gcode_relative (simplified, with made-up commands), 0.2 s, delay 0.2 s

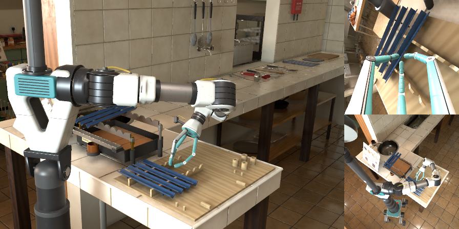R 314 -377 63, -61 35 -71, 61 -35 -71, 17, tips 0 -15 200, 13 8 200, -13 7 199. Base. Camera -1115 -669 743, 93 20 -31, 21 -98 2

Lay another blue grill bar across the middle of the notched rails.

G91 G1 X-3.9 Y3.1 Z-5.2 A0.0 B0.0 C0.0 S16.7
